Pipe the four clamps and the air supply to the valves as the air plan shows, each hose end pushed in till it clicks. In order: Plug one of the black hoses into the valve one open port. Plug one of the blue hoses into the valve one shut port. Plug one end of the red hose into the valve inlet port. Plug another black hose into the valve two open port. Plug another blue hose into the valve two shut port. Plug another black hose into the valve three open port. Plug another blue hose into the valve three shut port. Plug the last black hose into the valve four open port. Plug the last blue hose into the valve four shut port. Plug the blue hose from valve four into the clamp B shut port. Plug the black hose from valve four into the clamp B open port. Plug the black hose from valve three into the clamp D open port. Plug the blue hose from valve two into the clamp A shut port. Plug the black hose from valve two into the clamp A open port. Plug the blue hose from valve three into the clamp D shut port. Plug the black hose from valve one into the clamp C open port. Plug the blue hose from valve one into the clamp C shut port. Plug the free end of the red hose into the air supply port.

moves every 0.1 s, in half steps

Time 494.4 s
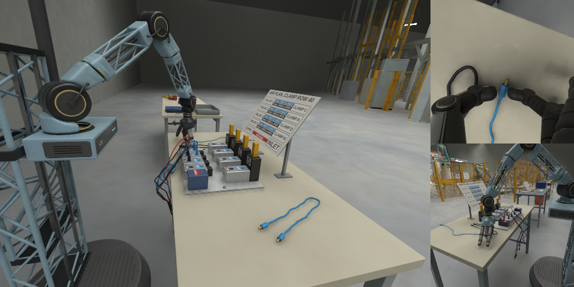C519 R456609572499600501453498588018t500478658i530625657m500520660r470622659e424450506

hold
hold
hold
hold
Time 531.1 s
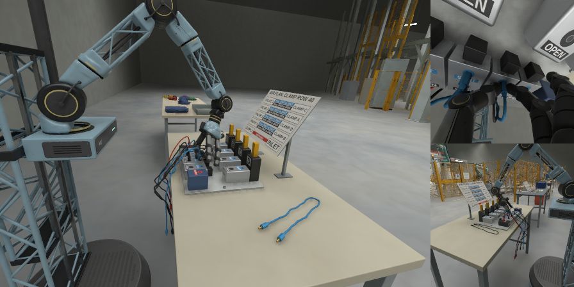C519 R485592471466586463564492423005t500487674i530595676m500516678r470607671e441441473

R498516498
R498510498
R498506496
R498504498
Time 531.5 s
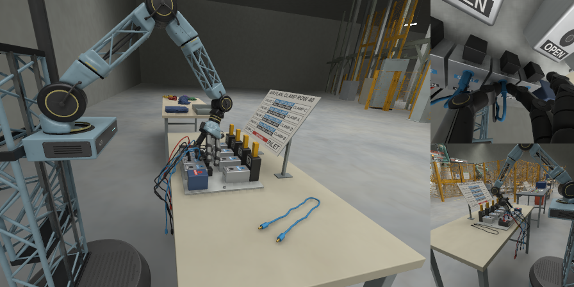C519 R485592471466586462564491423005t500487674i530595676m500516678r470607671e441441473

R498504498
hold
hold
hold
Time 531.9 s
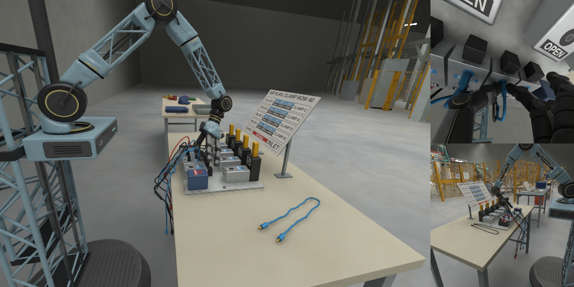C519 R485592471467586462564491423006t500487674i530595676m500516678r470607671e441441473

hold
hold
hold
hold
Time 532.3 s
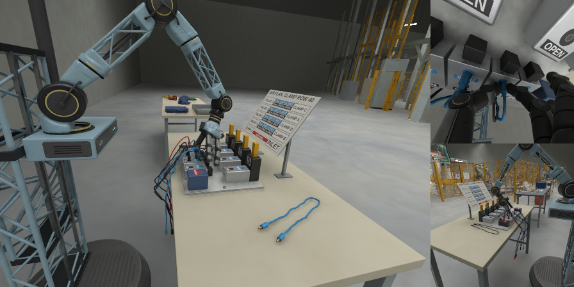C519 R485592471467586462564491423006t500487674i530595676m500516678r470607671e441441474

hold
hold
hold
hold
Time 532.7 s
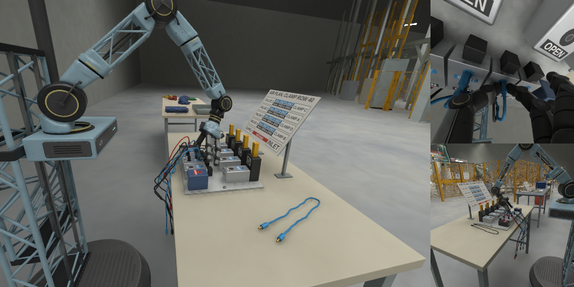C519 R485592471467586462564491423006t500487674i530595676m500516678r470607671e441441474

R500502498
R500500498
R498498498
hold
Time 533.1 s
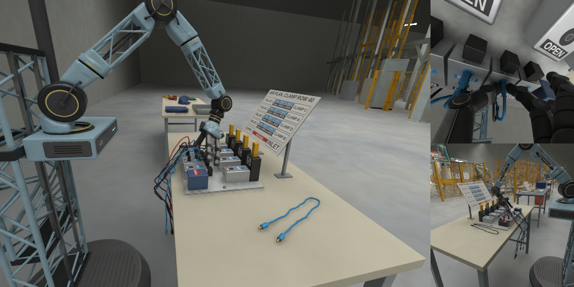C519 R485591471467586462564491424006t500487674i530595676m500515678r470607671e441441473

hold
Rt500528484m500453469
Rt500520490i500508496m500464479r500505496
Rt500502497i500520489m500487493r500509493
Rt500489501i500522487m500506499r500517486
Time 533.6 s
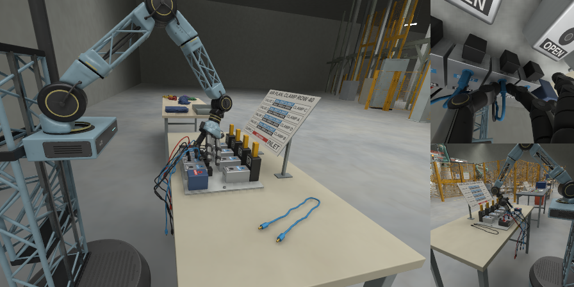C519 R485591471467586462564491423007t500485675i530603672m500515678r470608670e441441474

Rt500488501i500519487m500509500r500518486
Rt500489502i500513490m500510501
Rt500490501m500506501r500507494
Rm500501500r500504497
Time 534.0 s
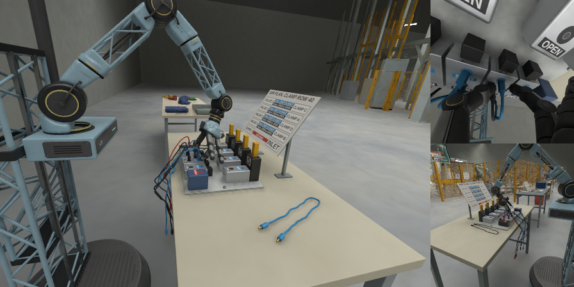C519 R485591470467586461564490424026t500475676i530625657m500524678r470623659e440440474

Rt500493501
hold
R498500504
R500492506
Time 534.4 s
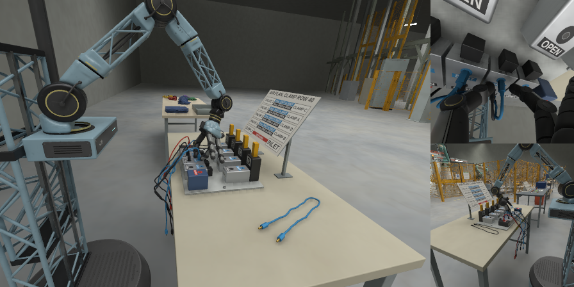C519 R485591470467586461564490424028t500472676i530625657m500524678r470625657e440441474

R503480508t500496501
R507460512
R511444519t500499500
R514426531
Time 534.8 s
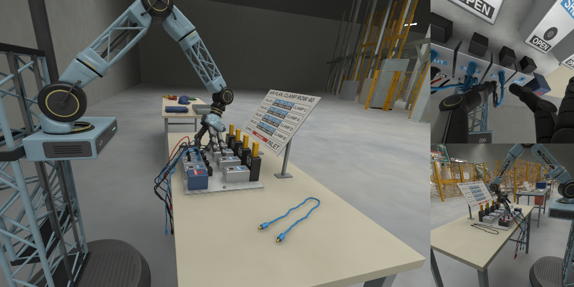C519 R487581473468586460564489424030t500470677i530625657m500524678r470625657e437437473

R515416543t500502500
R510406557t500503499
R500404568t500503499
R492406571
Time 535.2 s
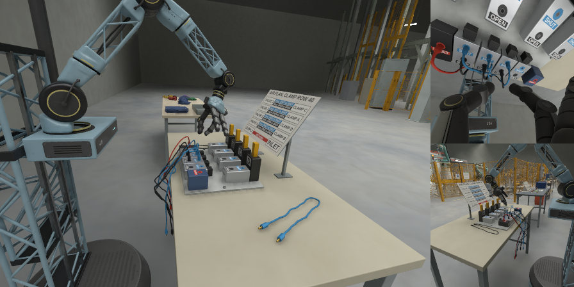C519 R488561486468586460564489424028t500473676i530625657m500524678r470625657e429431473

R486414567t500502500
R487436551
R492458535
R497480516
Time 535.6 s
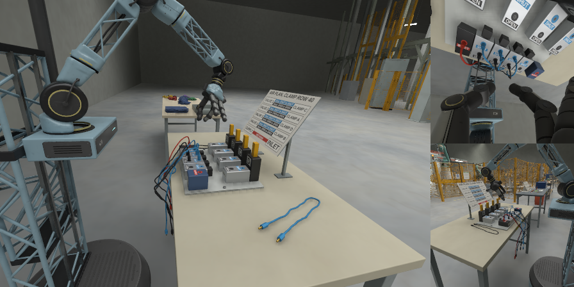C519 R486549496468586460564489424027t500474676i530625657m500524678r470625657e423428474

hold
hold
hold
R505512484502504498500
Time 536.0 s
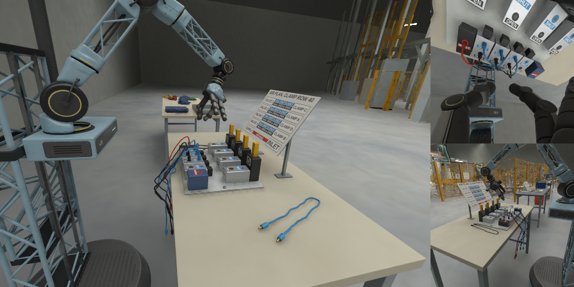C519 R486549496468586460564489424026t500474676i530625657m500524678r470625657e423428474

R514524465504508496500
R526542438508514493500
R533558420509518491500
R529566418509518491500
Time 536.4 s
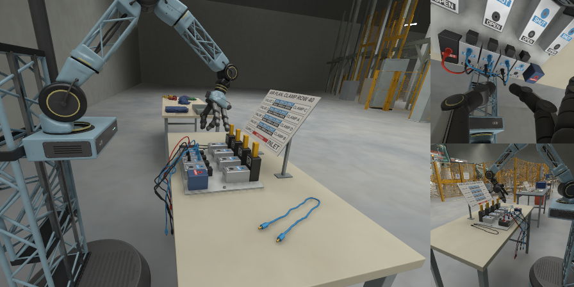C519 R491559482468589468555490417026t500474676i530625657m500524678r470625657e427429470

R516566431508516493500
R499564454506510494500
R484560473
R477556483e514508497
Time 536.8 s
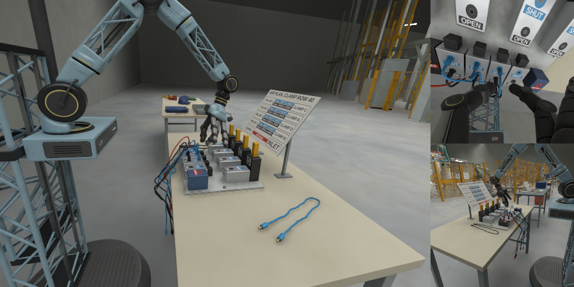C519 R491573473468591473549492413026t500474676i530625657m500524678r470625657e432431467

R477552487
R483546491
R486540495
R490536497
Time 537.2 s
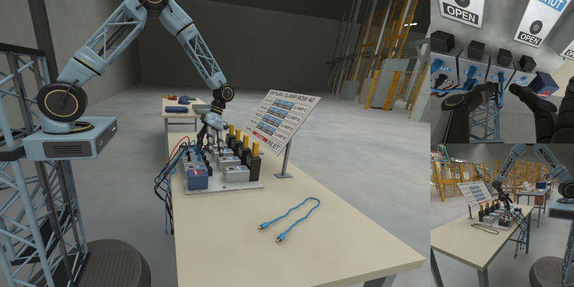C519 R487582472469591473549492414026t500474676i530625657m500524678r470625657e435433468

R494532494
R496522496
R496512498
R498506500
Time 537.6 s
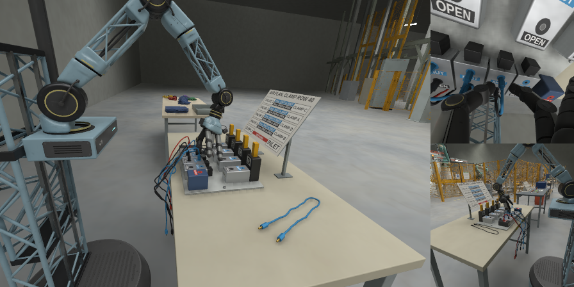C519 R486587471469591474549492413026t500474676i530625657m500524678r470625657e437435469

hold
hold
hold
R496508498498496500500
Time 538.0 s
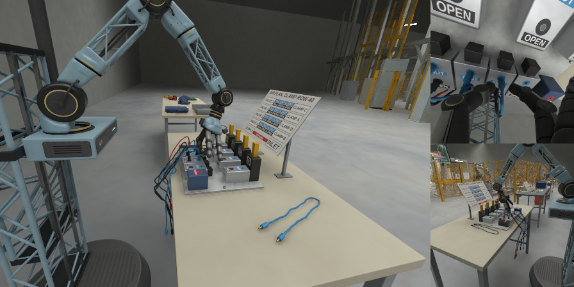C519 R486587471469591474549492413026t500474676i530625657m500524678r470625657e437435468

R494512496498490500500
R492514497498488500500
R492514497498488498500
R494512498
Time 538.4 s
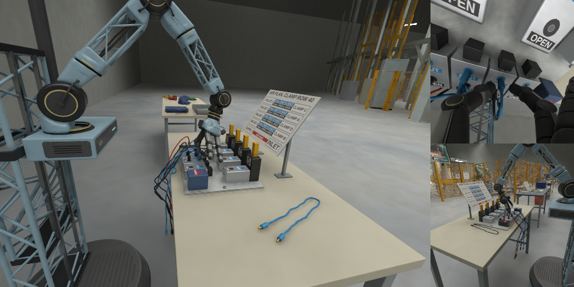C519 R485589470471591472556493418026t500475676i530625657m500524678r470625657e437435469

hold
Rt500499500
hold
hold
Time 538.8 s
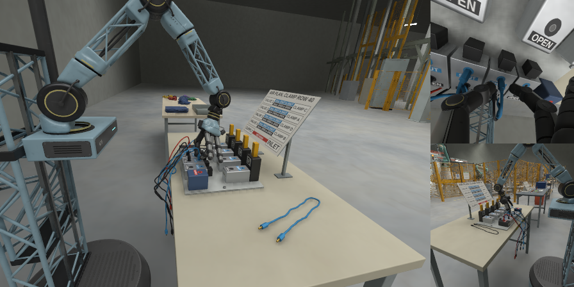C519 R485589470471592472557493418026t500475676i530625657m500524678r470625657e437435469

Rt500500501
Rt500504500m500496500
hold
Rt500505500m500496500
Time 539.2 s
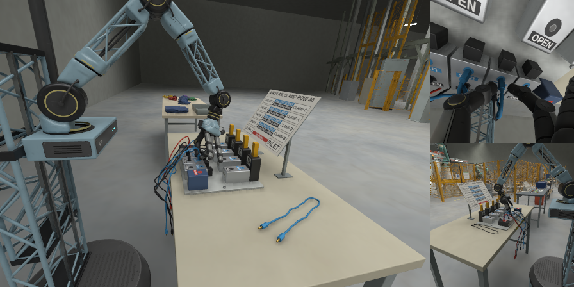C519 R485589470471592472557493418019t500479676i530625657m500521678r470625657e437435469

Rt500504500m500496500
Rt500504500m500496500
Rt500499500m500496500
Rm500495500
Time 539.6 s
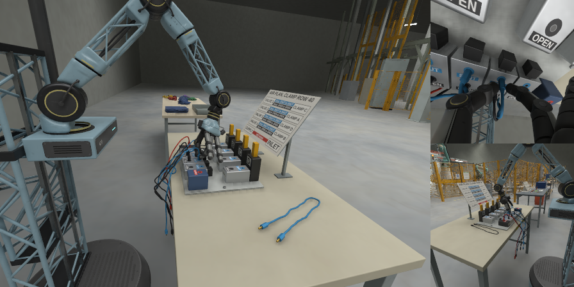C519 R485589470471592472557493418012t500482676i530625657m500517678r470625657e437435469

hold
Rt500502500m500496499
Rt500515494i500497502m500478489r500495504
Rt500527487i500494505m500462477r500493506
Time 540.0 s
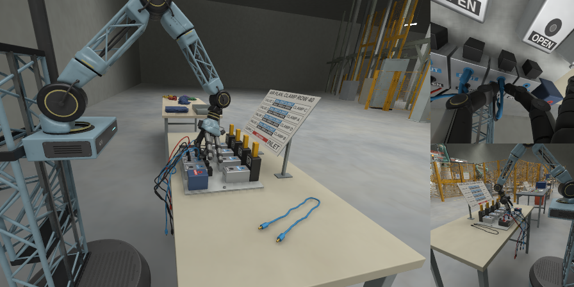C519 R485589470471591472557493418007t500482675i530622659m500513677r470622659e437435469

Rt500532483i500493506m500455470r500493506
Ri500492506r500492506
Ri500492506r500492506
Ri500492506r500492505
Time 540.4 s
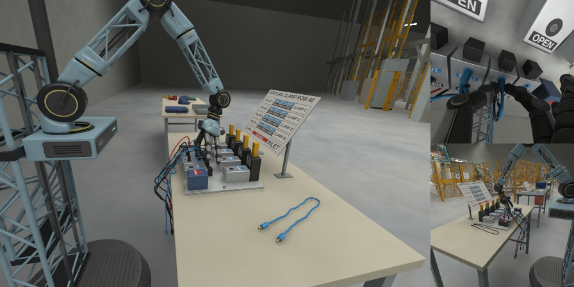C519 R485589470471591472557493418006t500484675i530614665m500513677r470614665e437435469

Ri500492505r500492505
Ri500492505r500492505
Ri500493504r500492505
Ri500492504r500492505
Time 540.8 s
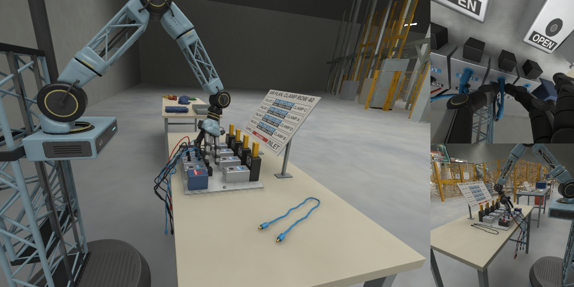C519 R485589470471591472557493418006t500484675i530604672m500513677r470603672e437435469

Rr500492504
Ri500494503
Ri500494502r500496502
hold
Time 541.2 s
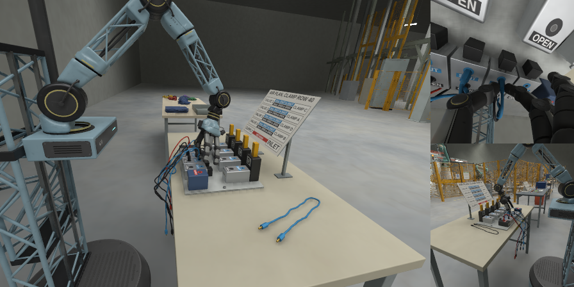C519 R485589470471591472557493418006t500484675i530595676m500513677r470596676e437435469

R498508500
R496514502
R498518502
R498522502
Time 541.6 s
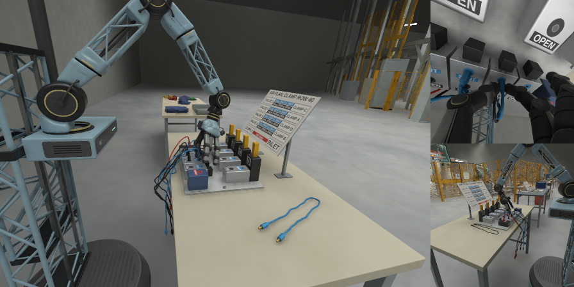C519 R485590470471592472557493418006t500484674i530594676m500513677r470595676e437436469

R498524502
R498524500
R498524500
hold
hold
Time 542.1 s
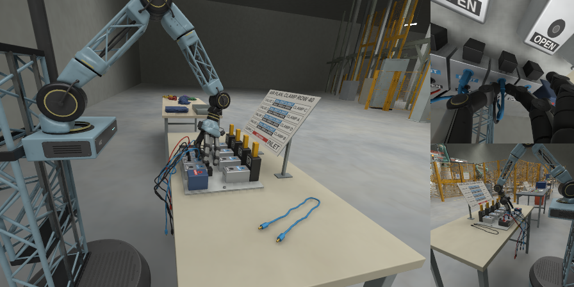C519 R485590470471592472557493418005t500485674i530594676m500514677r470595676e438436469

R496514500
R496506500
R496504500
R496500500
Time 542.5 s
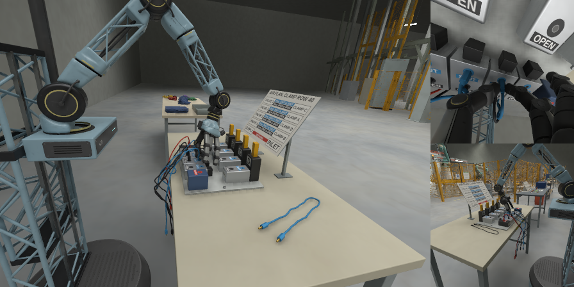C519 R485590470471592472557493418006t500485674i530594676m500513677r470595676e437436469

hold
hold
R500500500500500500500
hold
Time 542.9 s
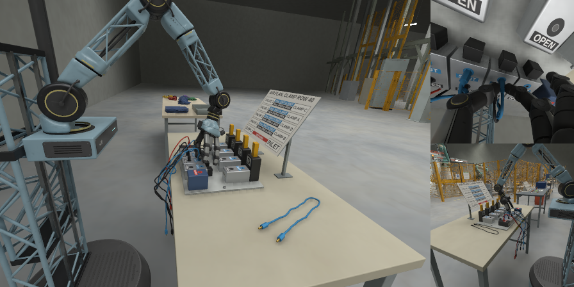C519 R485590470471592472557493418006t500484674i530594676m500513677r470595676e437435469

hold
hold
R500500500500500500500
hold
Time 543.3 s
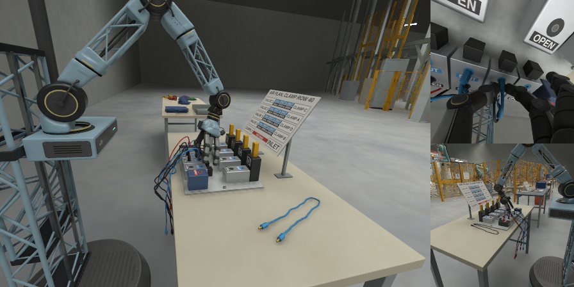C519 R485590470471592473557494418006t500484674i530594676m500513677r470595676e437435468

hold
hold
Rr500499500
R498500502496500498500t500525487i500504499m500460476r500503498
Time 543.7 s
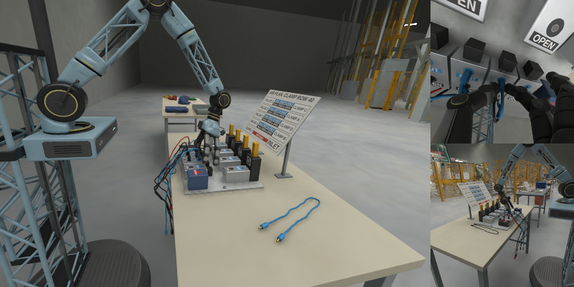C519 R485590470470592474556495418006t500484674i530594676m500513677r470595676e437435468

R496502502494500498500t500511495i500513494m500480490r500515491
Rt500495500i500520489m500503499r500517490
R498502502t500490502i500521486m500510501r500522486
Rt500489502i500518487m500511501r500518488
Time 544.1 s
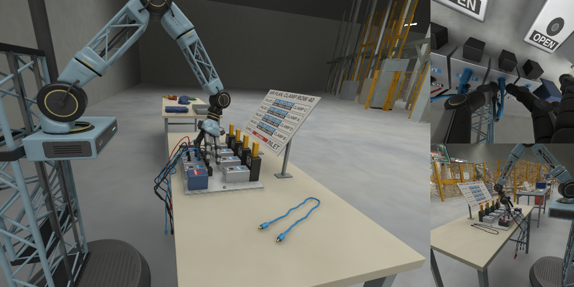C519 R485590470471592472556493418016t500480675i530616664m500519677r470617663e437435469

Rt500490501
Rt500492501i500506495m500503500
Rt500493501r500501499
R498504502m500499500
Rr500502498
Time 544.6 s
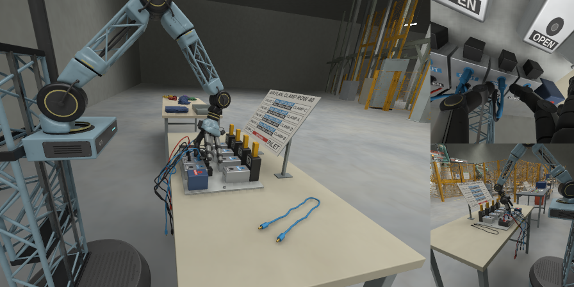C519 R485590470470592473556494418029t500472676i530625657m500524678r470623659e437435469

R500498504
R502488504t500498500
R507472508t500499500
R511454513
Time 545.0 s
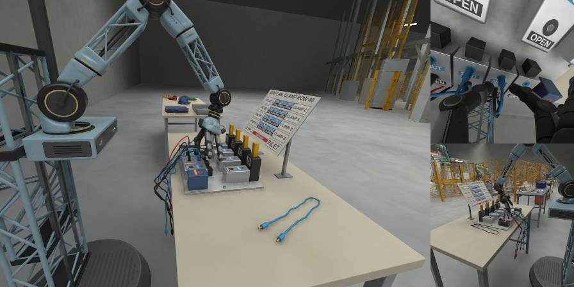C519 R486586471471592472556493418030t500471676i530625657m500524678r470623659e436434468

R514434525t500501500
R516420537t500502500
R517410551498500500500t500503500
R512404563
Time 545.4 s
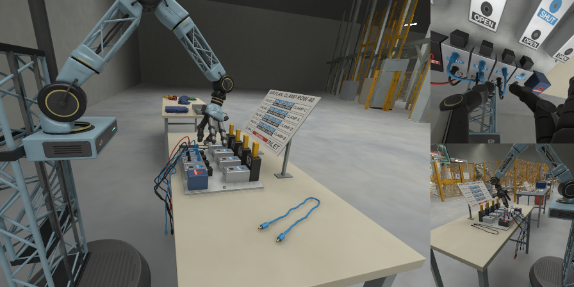C519 R488573477471592472556492418029t500472676i530625657m500524678r470623659e429429468

R502404570
R495410570
R492428559
R493450543
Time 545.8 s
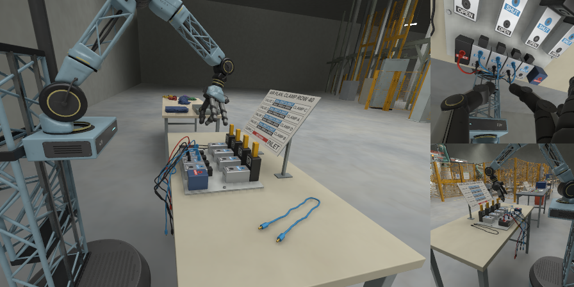C519 R488551493472591471556491418027t500474676i530625657m500524678r470623659e421425470

R495472522
R499490508
R500498502
hold
